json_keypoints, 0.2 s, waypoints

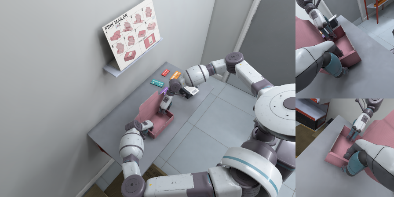R 648 -79 897, 0 -3 -100, 11 99 -3, 10, tips 21 42 152, 30 72 152, 6 74 153. L 646 149 872, 0 3 -100, -1 100 3, 11, tips 20 -42 152, 30 -72 153, 6 -74 153. Base. Camera 167 591 2212, 42 -41 -81, -75 -66 -5
{"right": {"points": [648.6, -74.9, 1016.6, 646.5, -93.9, 897.1, 649.6, -64.0, 896.1], "thumb": [20.8, 42.1, 152.0], "index": [30.1, 71.6, 152.3], "middle": [5.6, 73.8, 153.4]}, "left": {"points": [645.9, 145.9, 992.3, 645.4, 164.4, 872.7, 645.7, 133.6, 871.9], "thumb": [20.3, -41.8, 151.9], "index": [29.9, -72.1, 153.1], "middle": [5.5, -74.0, 152.8]}, "base": [0.0, 0.0, 0.000]}

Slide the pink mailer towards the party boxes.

{"right": {"points": [648.5, -75.0, 1015.8, 646.0, -96.5, 896.5, 649.7, -61.7, 895.3], "thumb": [20.9, 40.2, 152.0], "index": [30.1, 75.1, 152.3], "middle": [5.5, 76.8, 153.3]}, "left": {"points": [645.8, 145.9, 991.7, 645.1, 168.9, 872.3, 645.5, 129.2, 871.3], "thumb": [21.3, -37.0, 152.9], "index": [29.9, -78.2, 154.0], "middle": [5.5, -77.9, 153.9]}}
